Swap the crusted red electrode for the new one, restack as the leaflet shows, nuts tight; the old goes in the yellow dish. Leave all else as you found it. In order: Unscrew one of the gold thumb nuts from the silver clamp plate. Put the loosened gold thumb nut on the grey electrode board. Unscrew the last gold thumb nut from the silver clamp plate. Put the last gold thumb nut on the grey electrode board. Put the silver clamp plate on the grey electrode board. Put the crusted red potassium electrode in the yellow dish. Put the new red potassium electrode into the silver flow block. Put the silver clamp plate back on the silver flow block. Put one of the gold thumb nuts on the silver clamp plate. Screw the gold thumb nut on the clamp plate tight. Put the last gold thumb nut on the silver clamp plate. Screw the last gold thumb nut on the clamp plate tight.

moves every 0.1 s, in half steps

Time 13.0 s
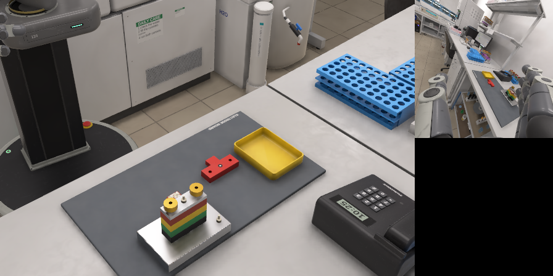C540 R394626481599507515517457411153t500408676i530590678m500590678r470590678e343558545

hold
B504500500
B513500500
B526500500
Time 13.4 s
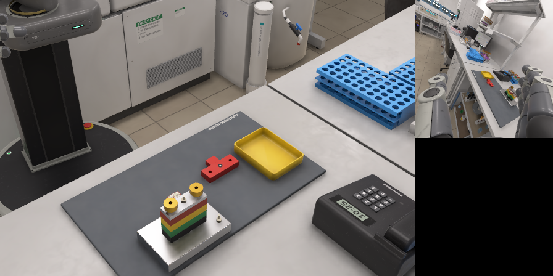C540 R396626478599507515516457411153t500408676i530590678m500590678r470590678e344558543

B538500500
B548500500
B555500501
B560500501
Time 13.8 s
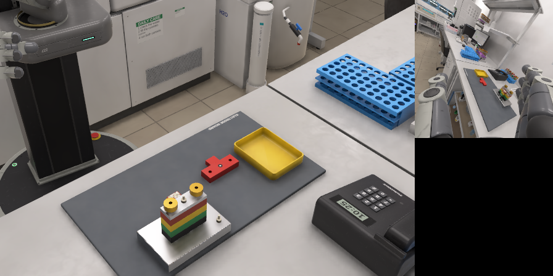C540 R408626459599507515517457411153t500408676i530590678m500590678r470590678e355558526

B563500500
B561500500
B557500500
B550500501
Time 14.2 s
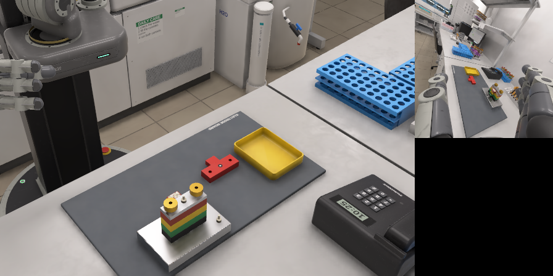C540 R422626437599507515517457411153t500408676i530590678m500590678r470590678e369558503

B541500501
B530500500
B518500500
hold
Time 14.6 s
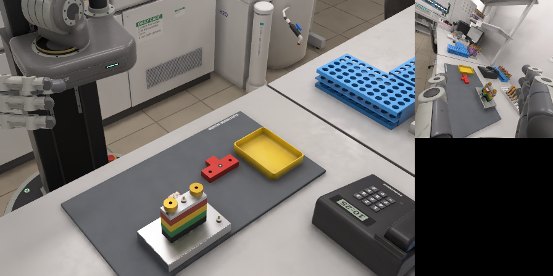C540 R429626427599507516517457411153t500408676i530590678m500590678r470590678e377558491

hold
hold
hold
hold
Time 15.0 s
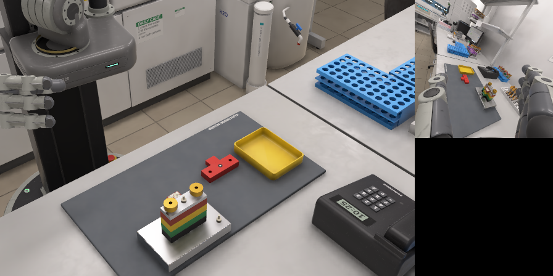C540 R428626428599507515517457411153t500408676i530590678m500590678r470590678e377558491

Ri500504498r500504498
Ri500515493r500515493
Ri500524487r500524487
Ri500527483r500527483
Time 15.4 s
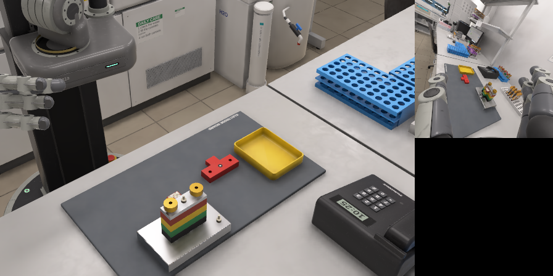C540 R428626428599507515517457411153t500408676i530608669m500590678r470608669e377558491

Ri500521485r500521485
hold
hold
hold
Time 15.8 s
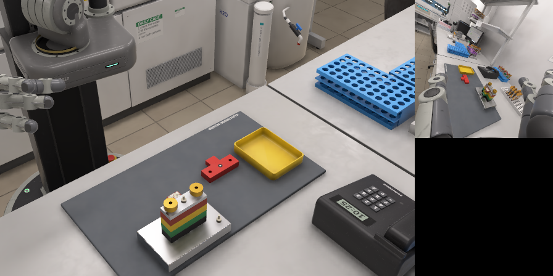C540 R428626428599507515517457411153t500407676i530624657m500590678r470624657e377558491

R504486500502502504500t500503500m500498500
R510472497507502509500t500511500m500489500
R524466496509504513500t500512500m500488500
R533470493512508517500t500510499m500489499
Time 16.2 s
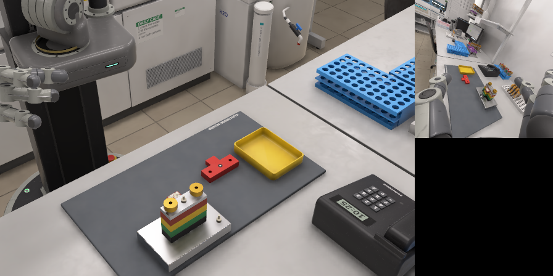C540 R432621427598514513518463409137t500418676i530624657m500579679r470624657e381554495

R537476493512510519500t500508499m500490499
R537482493512510521500t500507500m500489500
R537490491514512521500t500507500m500488500
R537492491514512521500t500507500m500488500
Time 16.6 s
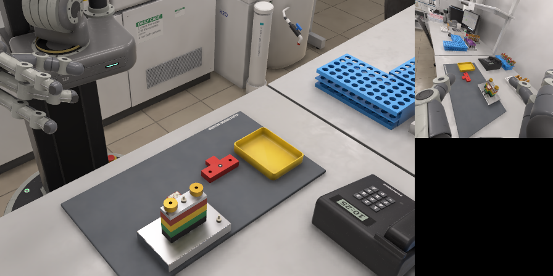C540 R440618425596528508515476404116t500426676i530624657m500565678r470624657e390549503

R535494493512514521500t500507500m500488500
R533496493512516521500t500508500m500488500
R533496493512516519500t500508499m500495500
R535496493512518519500t500509500m500495500
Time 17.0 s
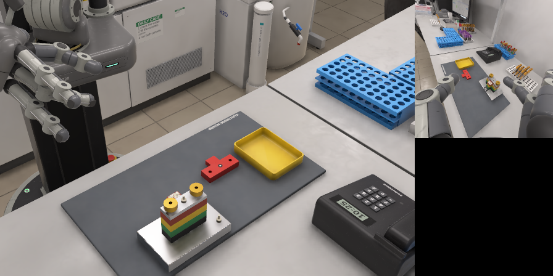C540 R448617423591542501507488401096t500435676i530624657m500554678r470624657e396546510

R533498493512518521500t500509500m500497500
R534498495512520521500t500510500
R536500495512520521500t500499500
R538500495510522519500t500506500i500498501m500485499r500498501
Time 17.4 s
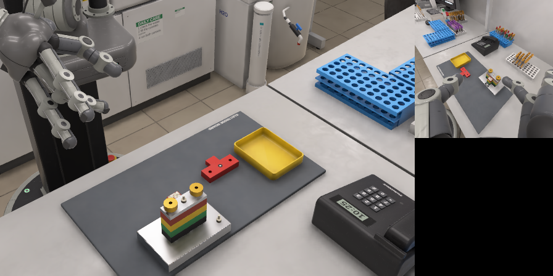C540 R455618422583556493494498400086t500441676i530624657m500551678r470624657e400544518

R537498493510524519500t500501500i500500499m500499500r500500499
R535498493510526519500t500504500i500501499r500501499
R537500493508526517500m500503500
R539502492508526517500t500504500m500503500
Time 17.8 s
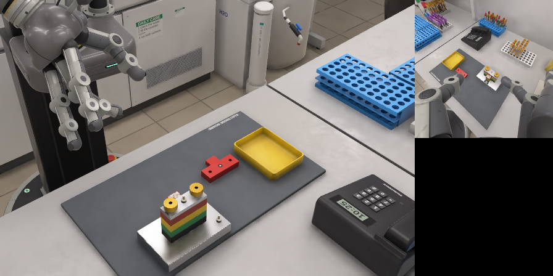C540 R463618420572567483475503403081t500445676i530625656m500548678r470625656e403542525

R541500492508528517500
R543500492506530518500
R545502492505530516500
R547506492503528514500
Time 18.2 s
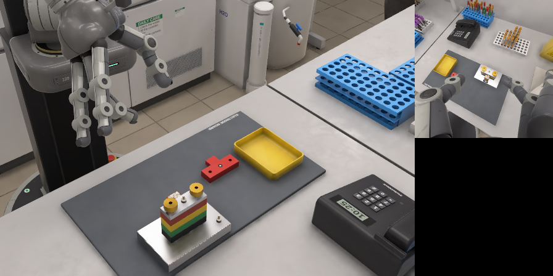C540 R471618418560575474456504410080t500447676i530625657m500550678r470625657e404542528

R551510489503528512500
R553512489501526510500
R541518492499520508500
R528520495499514506500
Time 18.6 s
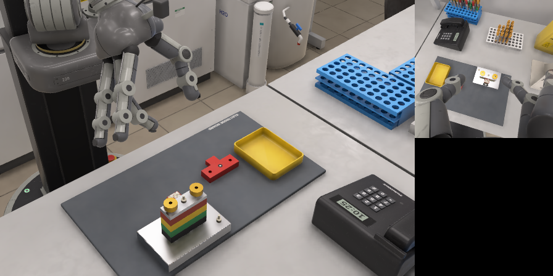C540 R482622415548580464439500421080t500447676i530625657m500550678r470625657e407542526

R514514497500508502500
hold
R498502500
hold
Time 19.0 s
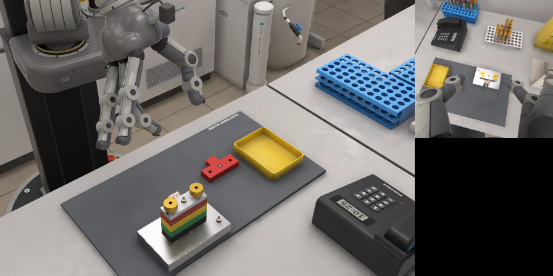C540 R483623415546581463437500422080t500447676i530625657m500550678r470625657e407543525

hold
hold
R500504500
R500516500e500516500
R500534500500500502500e500534500
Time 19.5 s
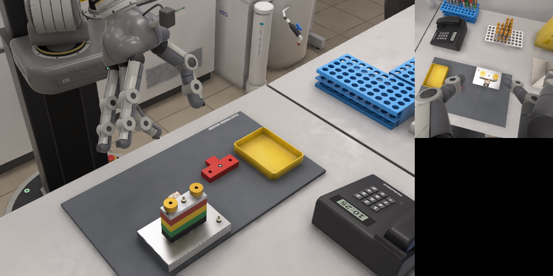C540 R483626415546581463437500422080t500447676i530625657m500550678r470625657e407544525

R500546500e500544500
R500550500e500544498
R500550500e500542498
R500544500e500540500
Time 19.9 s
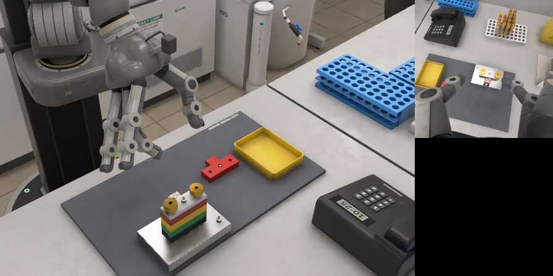C540 R483637415546581463437500422080t500447676i530625657m500550678r470625657e407553525

R500538500e500540502
R500530500e498540504
R500518500e498530504
hold
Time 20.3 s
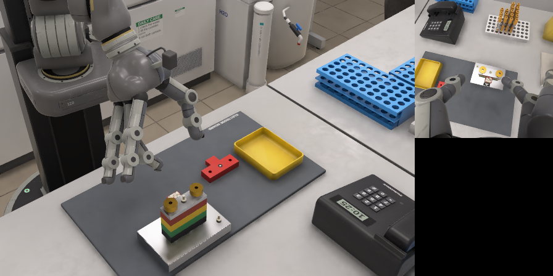C540 R483642415546581463437500422080t500447676i530625657m500550678r470625657e407561525

hold
hold
hold
Rm500499500
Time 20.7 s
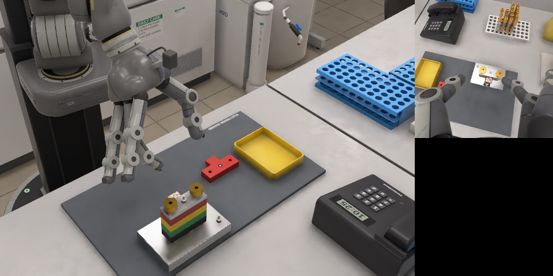C540 R483642415546581463437500422080t500447676i530625657m500550678r470625657e407562525

R508504495503498506500t500509500m500491500
R515510489507494513500t500512500m500488500
R521514484510490521500t500512500m500488500
R521516484512488527500t500512500m500488500
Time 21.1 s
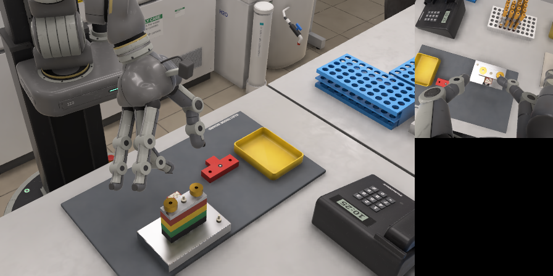C540 R486645413538588470442497419057t500458676i530625657m500538678r470625657e410563518

R519514486515486531500t500504500m500498500
R519514486517486531500t500509498i500497503m500487497r500497503
R519514486517486529500t500504500i500499500m500497500r500499500
R519514486517484529500t500505500m500496501
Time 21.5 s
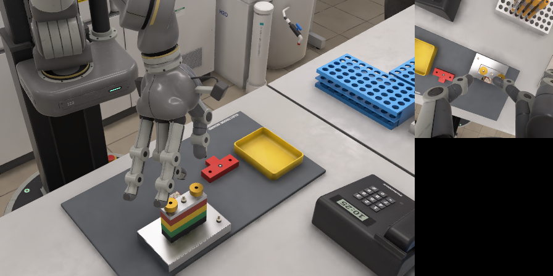C540 R490648410519597485452496412041t500465676i530623659m500530677r470623659e418569502

R519518486519484528500t500507499m500492499
R517522486518484526500t500518495i500499500m500473491r500499500
R513524491516488521500t500501500i500503497m500501500r500503497
R508520495511492513500i500506494r500506494
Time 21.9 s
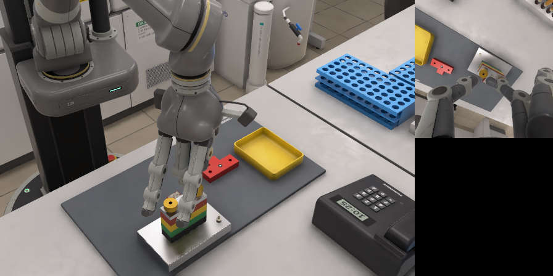C540 R493652408503600498462499408021t500474674i530617664m500519675r470617664e429580488

R504512498505494508500
R500506498502498504500
hold
hold
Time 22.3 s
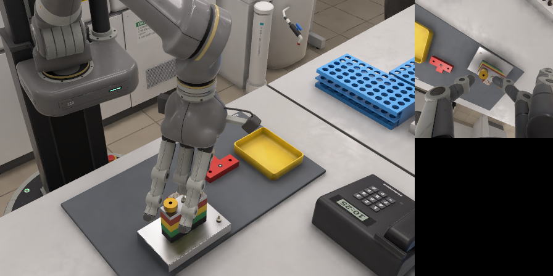C540 R493654408500600500463500407037t500469676i530619662m500529678r470619662e432582485

hold
R500510502
R498522502498498500500t500503499i500505496m500496499r500505496
R498524502t500503500i500506495m500497500r500506495
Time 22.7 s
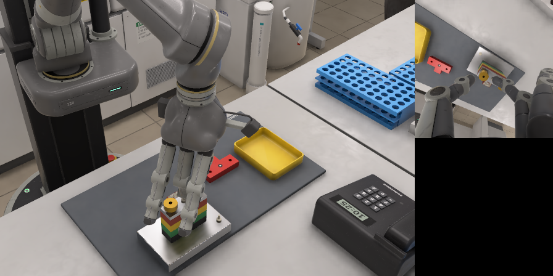C540 R493657408500600500464500407035t500470675i530620661m500528677r470620661e431582486

R500520502t500510500m500490500
R500518500t500504499i500502498m500494499r500502498
R500516498500496500500t500501500i500501499m500499500r500501499
R500508500500476500500t500500501i500501499m500500501r500501499
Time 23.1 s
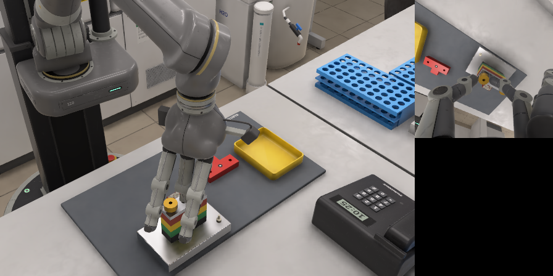C540 R493660408500600499465499406024t500475675i530623658m500522677r470623658e431582485

R500502500500450500500t500505499i500498501m500492498r500498501
R498498500500424500500t500511497i500494505m500484495r500494505
R500498500500408500500t500513495i500493506m500480492r500493506
R502498502500404500500t500511496i500492506m500482493r500492506
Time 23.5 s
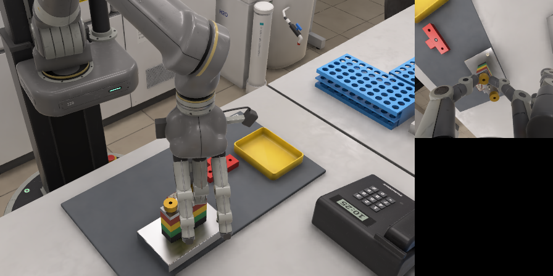C540 R493660408500600499527499404020t500477675i530618662m500520677r470618662e429583484

R500498502500402500500t500512496i500492506m500481493r500492506
R500498502500402500500i500492506r500492506e483506486
R500498502500402500500i500492505r500492505
R500498502500402500500i500492505m500480492r500492505
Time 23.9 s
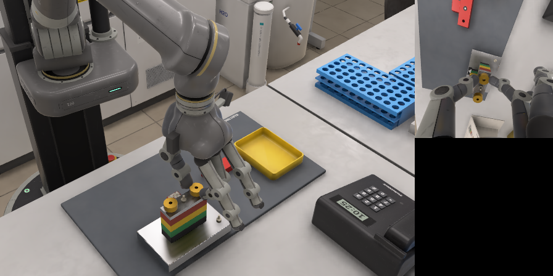C540 R493660408501600499586499448019t500478675i530608670m500520677r470608670e426584481

R500498502500402502500i500492505r500492505
R500498502500406502500t500509497i500492505m500483494r500492505
R500498502500422500500t500508498m500485495
R500498502500452500500t500505499i500498501m500490497r500498501
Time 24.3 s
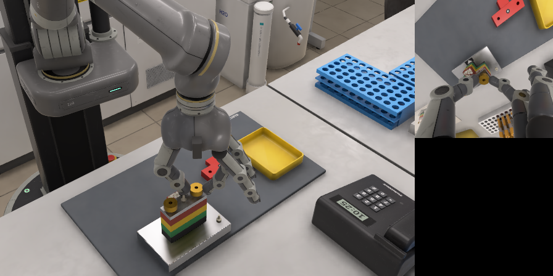C540 R493660408501600499600500509020t500477675i530600675m500520678r470600675e424585479

R500500502500504500500t500502499i500503498m500498499r500503498
R500500502500552500500t500499500i500504497m500501500r500504497
R500500502500582500500t500498500m500502500
R500500500500594500500t500497500i500502499m500503500r500502499
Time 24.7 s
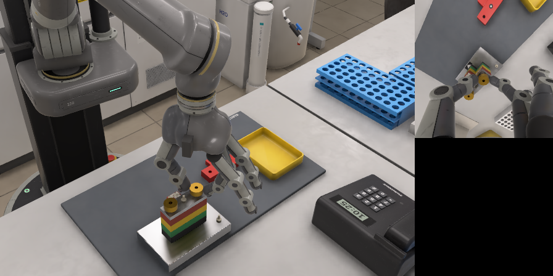C540 R493660408500600499595500468023t500476676i530603672m500522678r470603672e425584480

R498500498500598500500e509498505
R498498500500600500500i500505497m500503500r500505497
R498500500500600500500t500498500i500512492r500512492
R502500500500598498500t500500501i500520485m500499500r500520485
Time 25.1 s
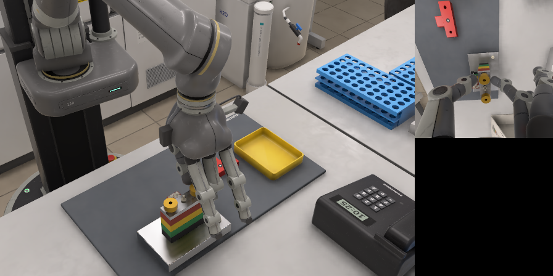C540 R493660408500600499547500412029t500473676i530612667m500525678r470612667e428583482

R500500500500598498500t500504500m500496500
R500498500500598500500
R500498500500592500500t500505500m500496500
R500500500500578498500t500503499i500501500m500496499r500501500
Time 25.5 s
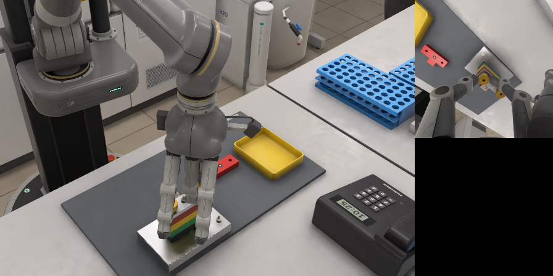C540 R493660408500600500477500403022t500477676i530625657m500521678r470625657e431583485

R498500500500542498500t500507497i500495505m500489496r500495505
R500500500500486500500t500511496i500493506m500482493r500493506
R500500500500442500500t500512496i500490508m500482493r500490508
R500498500500416500500t500513496i500491507m500482493r500491507e485504487
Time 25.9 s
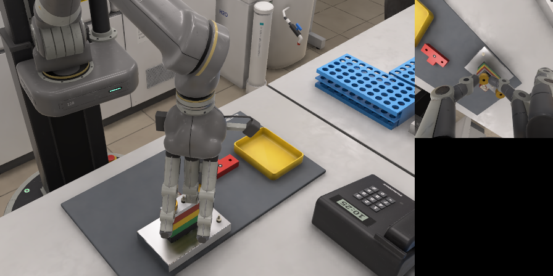C540 R493660408500600500495500400018t500478675i530613666m500519677r470613666e431582485

R500498500500404500500i500494504m500482493r500494504
R500500500500402500500i500497502r500497502
R500500500500400502500
R500498500500400502500
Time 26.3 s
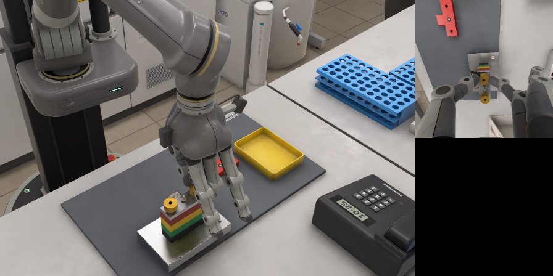C540 R493660408500600500565500424018t500479675i530606672m500520677r470606672e428583482

R500500500500402500500
R500500500500402500500
R500500502500402500500t500511496m500483494
R500500502500412500500t500505498i500501499m500492497r500501499e485504487
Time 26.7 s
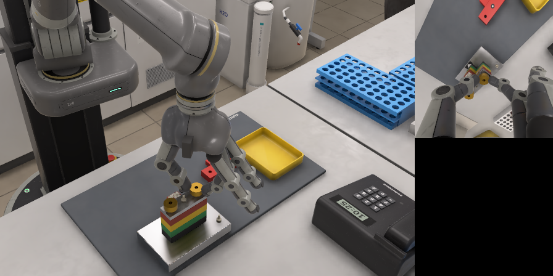C540 R493660408500600500599500488018t500479675i530606672m500520677r470606672e425584480

R500498500500426500500t500499500i500501500m500499500r500501500
R500500500500468500500t500498500m500501500
R500500502500522500500t500497500i500502499m500502500r500502499
R500500502500566500500t500497500m500504500
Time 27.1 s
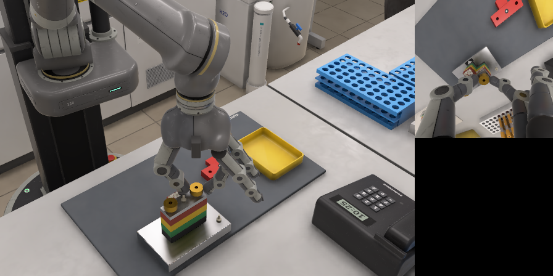C540 R493660408500600500600499496023t500476676i530606672m500522678r470606672e424585479

R500500500500588500500t500496500m500504500
R500500500500596500500i500501499r500501499
R500498500500598500500t500497500i500508494r500508494
R500500500500598500500i500511492r500511492
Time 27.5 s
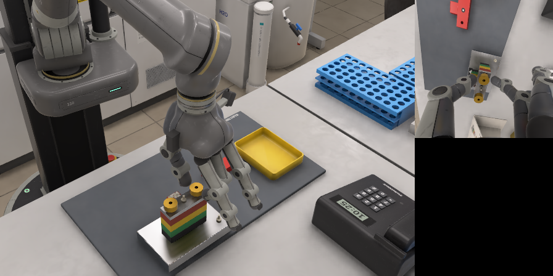C540 R493660408500600499572500430030t500472676i530610669m500525678r470610669e427583482

R500500500500600500500i500513491m500501500r500513491
R500500500500600498500t500504500i500513490m500497500r500513490e507498505
R500498500500598498500t500505500m500496500
R498500498500596500500
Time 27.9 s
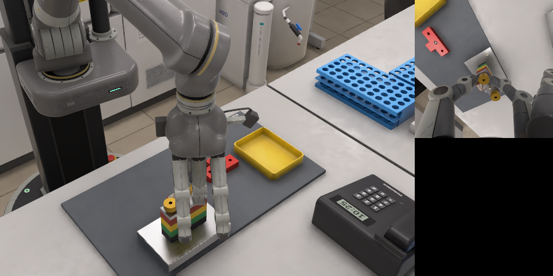C540 R493660408500600499503499400025t500475676i530623658m500523678r470623658e429583484

R500500500500586500500t500504500m500496500
R500500502500568500500t500502499m500497499
R500498500500522498500t500506498i500497503m500491497r500497503
R500500500500470500500t500511496i500493506m500483494r500493506
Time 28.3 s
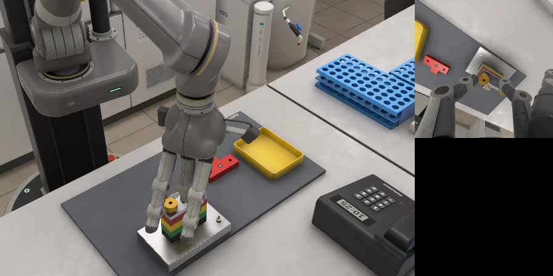C540 R493660408500600500471500404021t500477676i530623658m500521678r470623658e431583485

R500500500500432500500t500512495i500493506m500481492r500493506
R500498500500412500500t500513495i500492506m500481492r500492506
R500498500500402500500i500492506m500481493r500492506
R500498500500400500500i500492506r500492506
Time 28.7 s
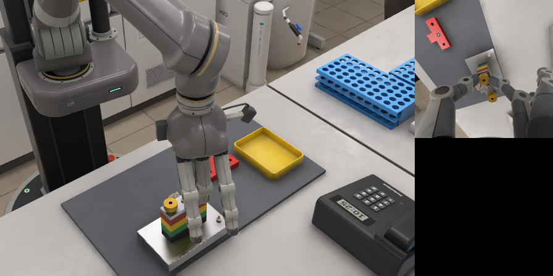C540 R493660408500600500537500407019t500478675i530613666m500520677r470613666e429583483

R500498500500402500500i500492505r500492505e483504486
R500498500500402500500i500492505r500492505
R500498500500402500500
R500498502500402502500i500493504r500493504
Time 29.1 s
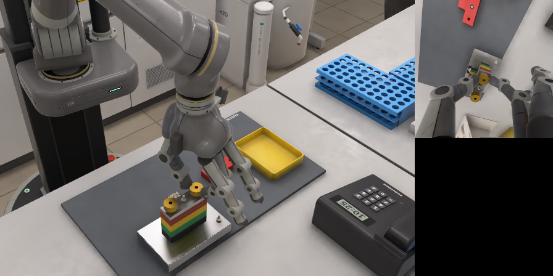C540 R493660408500600500591499458020t500478675i530605672m500520677r470605672e426584481

R500498502500404502500
R500498500500418500500
R500498500500438500500i500497501r500497501
R500498502500466500500
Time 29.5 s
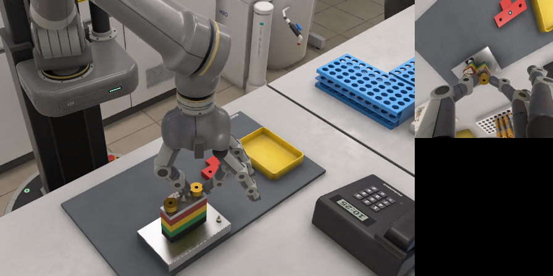C540 R493660408500600500599500512019t500478675i530599675m500520677r470599675e424585479

R500498502500490500500i500497501r500497501
Ri500496502r500496502
R500500502500500500500
hold
R500498500500504500500t500509497i500499500m500485495r500499500
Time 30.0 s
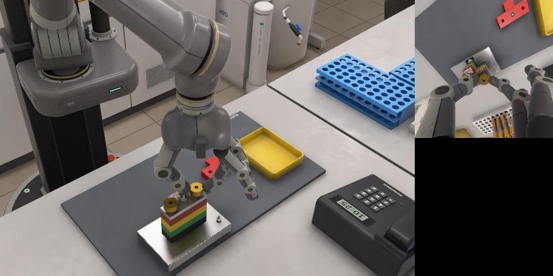C540 R493660408500600500599500514019t500478675i530595676m500520677r470595676e424585479

R500498500500526500500t500503499i500501500m500495498r500501500
R500498502500552500500t500499500m500501500
R500500502500574500500t500498500i500501499m500502500
R500500500500590500500t500497500m500503500e507498505
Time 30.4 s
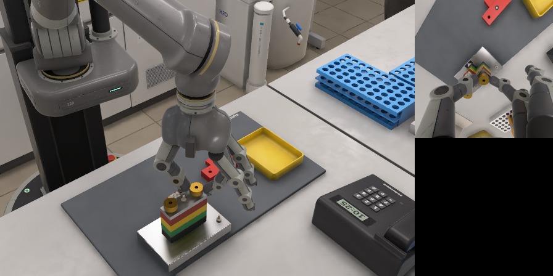C540 R493660408500600500598500478022t500476675i530596676m500522678r470596676e425584480

R498500498500598500500t500497500m500503500
R498500498500598500500i500503499m500503500r500502499
R500500502500598500500t500498500i500515492r500513492
R500500500500598500500t500498500i500520488m500502500r500520488
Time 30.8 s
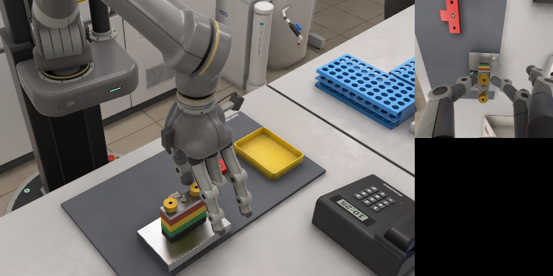C540 R493660408500600500557500418028t500473675i530600674m500525678r470599675e428583482

R500500500500598498500t500504500i500524483m500496500r500525482
R500498500500598498500
R500498500500594500500i500510492
R500500500500578500500t500499500m500499500
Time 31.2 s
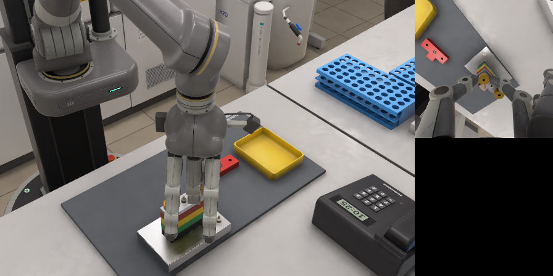C540 R493660408500600500486500401023t500476676i530623658m500522678r470623658e431583485

R500500500500548500500t500504499i500498502m500493498r500499502
R500500500500496500500t500509497i500493506m500485495r500495504
R502500500500448500500t500513495i500493506m500481492r500493506e487502489
R500500500500420500500i500492506m500482493r500492506
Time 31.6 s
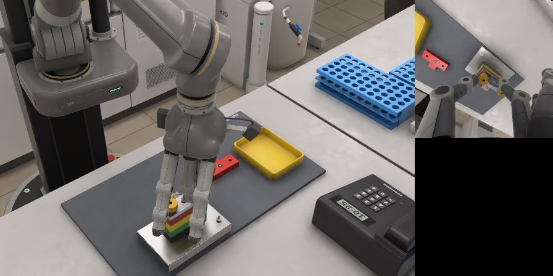C540 R493660408500600499483499401018t500478675i530619661m500519677r470620661e430583484

R500500500500406500500t500512496i500492506m500482493r500492506
R500498502500400500500i500492506r500492506
R500498500500400500500i500492505r500492505
R500500500500402500500i500492505r500492505
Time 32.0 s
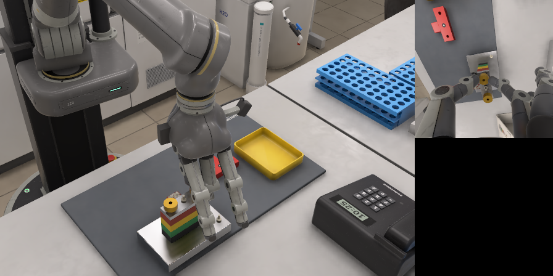C540 R493660408500600500554499416018t500478675i530610668m500519677r470610668e427583482

R500500500500402500500i500492505r500492505
R500500500500402500500i500492505r500492505
R500500500500402502500i500492504r500492504
R500500502500408502500t500506498i500498501m500490497r500497501
